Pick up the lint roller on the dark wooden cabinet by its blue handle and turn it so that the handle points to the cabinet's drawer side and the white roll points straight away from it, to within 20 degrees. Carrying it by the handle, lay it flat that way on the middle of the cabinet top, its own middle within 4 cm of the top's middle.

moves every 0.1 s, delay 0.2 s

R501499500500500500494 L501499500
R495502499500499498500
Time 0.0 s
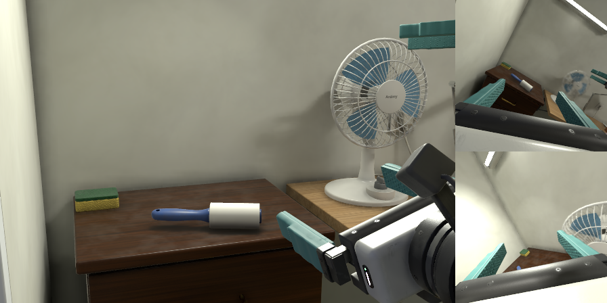C513 R586504515410507542543521588110e667425443 L529541375468507595589468532110e569450315

R486507498500497494488
R475513498500496489500
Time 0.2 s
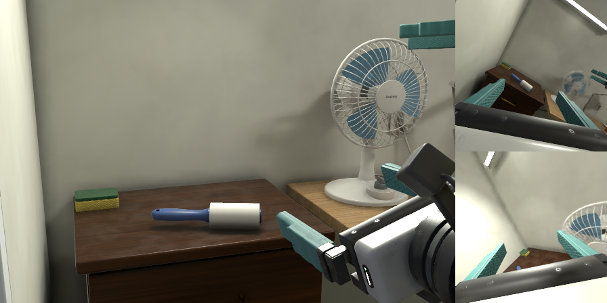C513 R586504515410507542543521588110e667425443 L529541375468507595589468532110e569450315

R466519497500495484493
R462523495500494482500
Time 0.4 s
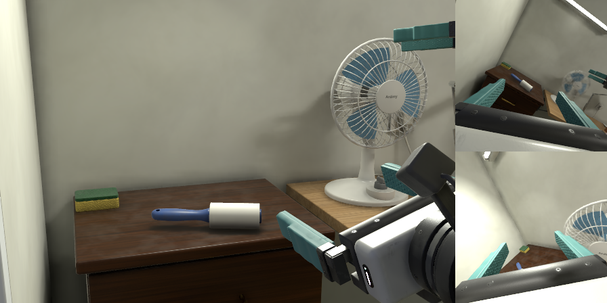C513 R581506515409513540541518589098e667425443 L529541375468507595589468532110e569450315

R462525494500494482494
R462526493500495482500
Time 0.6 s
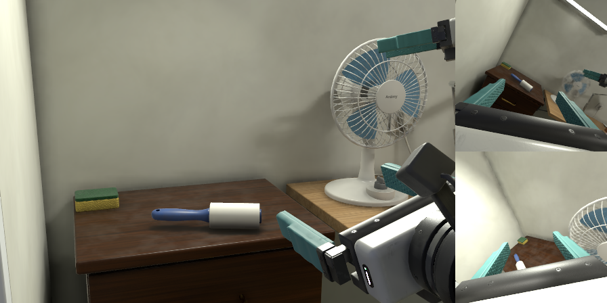C513 R573511514410524536539512591093e665425443 L529541375468507595589468532110e569450315

R463527493500496481494
R464528492500497481500
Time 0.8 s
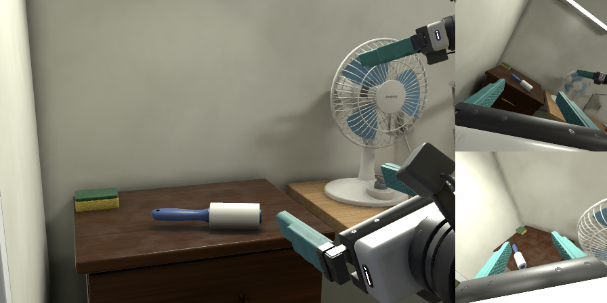C513 R564517512412536532537507593087e663426446 L529541375468507595589468532110e569450315

R464528492500497481495
R463528492501497481500
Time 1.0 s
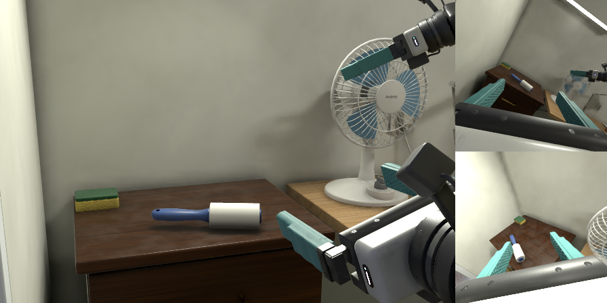C513 R558521511416545530535502594081e659427448 L529541375468507594589468532110e569450315

R463529491502498481494
R463529489503499482500
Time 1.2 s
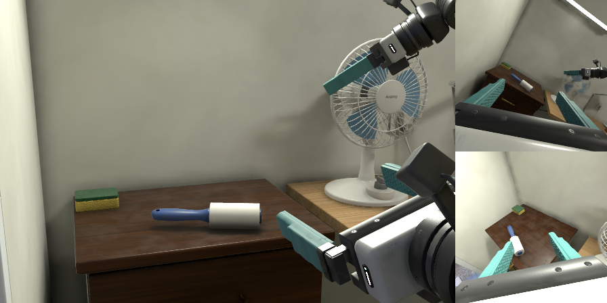C513 R547529509425559528532496595076e654428452 L529541375468507594589468533110e569450315

R463526488503499483500
R463525488504499483494
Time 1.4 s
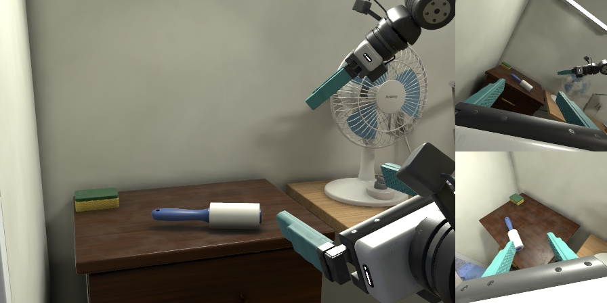C513 R539536506433569528529490595070e646431456 L529541375468507594589468533110e569450315

R463526489505499483500
R460526488506499484494
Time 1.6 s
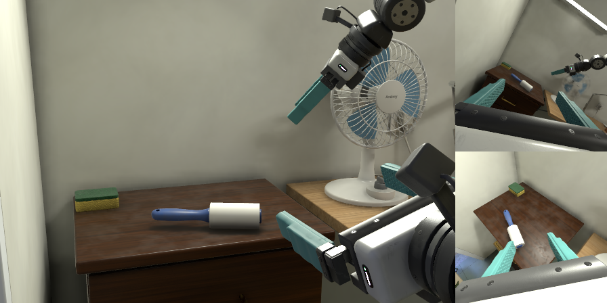C513 R530542503442576529526483595064e635433455 L529541375468507594589468533110e569450315

R460526488507500484500
R460526487507500485494
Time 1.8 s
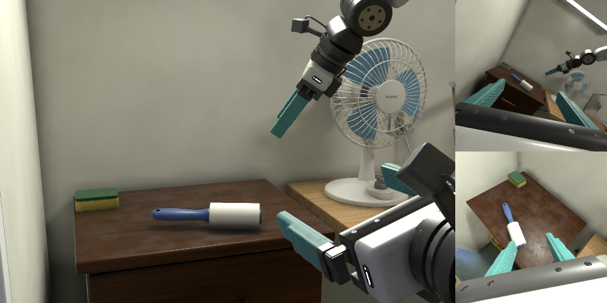C513 R522548501452582532523476594058e624438455 L529541375468507594589468533110e569450315

R460526487507499486500
R461526488508499486500e444545485
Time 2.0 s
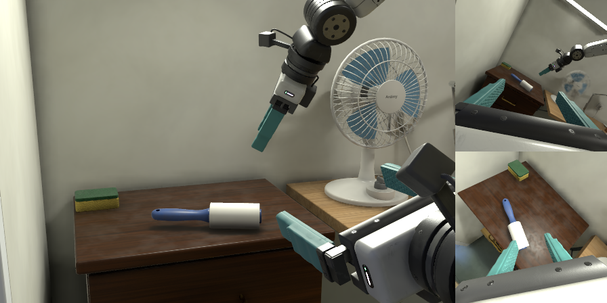C513 R512554498463585537519469593052e611444453 L529541375468507594589468533110e569450315

R461528489509500486500
R463528489509500487500
